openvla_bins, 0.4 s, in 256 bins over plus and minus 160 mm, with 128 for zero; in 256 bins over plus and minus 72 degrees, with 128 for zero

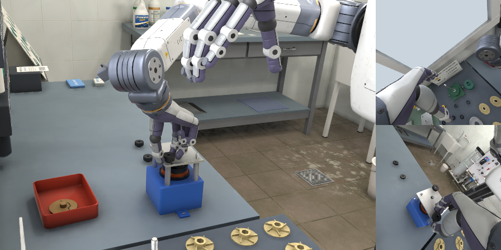R -40 61 809, -6 93 38, 64 -25 73, 29, tips 15 25 124, 23 68 126, 6 69 125, -10 40 64, -22 40 56. L 57 -72 485, -6 92 38, 92 -10 39, 96, tips 15 12 123, 21 -106 124, 4 -106 125, -13 -107 122, -28 -104 102. Base. Camera 505, 6 -92 -38

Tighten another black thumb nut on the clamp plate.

129 128 128 133 49 96 76 128 128 128 128 128 128 128 128 128 128 128 129 128 128 130 128 128 128 128 128 128 255 128 128 128 128 128 128 128 128 128 128 128 128 128 128 128 128 128 128
